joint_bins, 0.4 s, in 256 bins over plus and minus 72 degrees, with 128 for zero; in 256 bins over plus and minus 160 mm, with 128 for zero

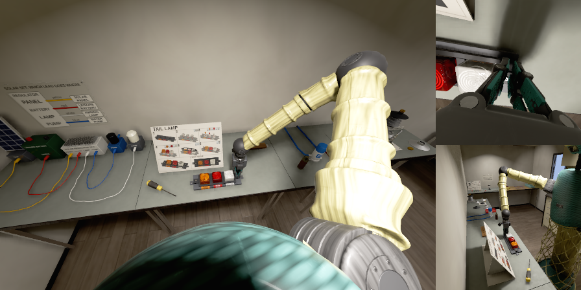R joints 118 49 21 123 -101 -42 -91, 548 -330 44, 0 0 -100, -36 -93 0, 9. Torso joints 807. Base. Head -22 46. Camera 125 -30 806, 64 -26 -72, -37 -93 0

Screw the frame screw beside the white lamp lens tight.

125 137 134 129 124 120 200 14 129 128 128 128 128 128
